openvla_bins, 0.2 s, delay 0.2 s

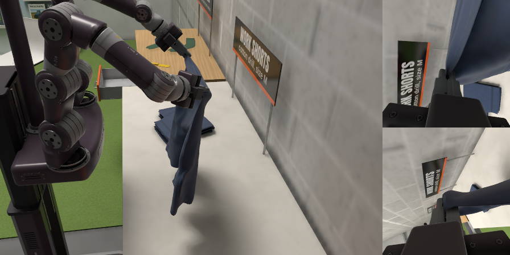R 35 -108 1066, 52 -3 86, -28 94 20, 7. L -17 -273 1334, 68 59 44, -72 65 25, 5. Base. Camera 1857, 2 -84 -54

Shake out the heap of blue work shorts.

128 128 128 128 128 128 6 128 128 128 128 128 128 4 128 128 128
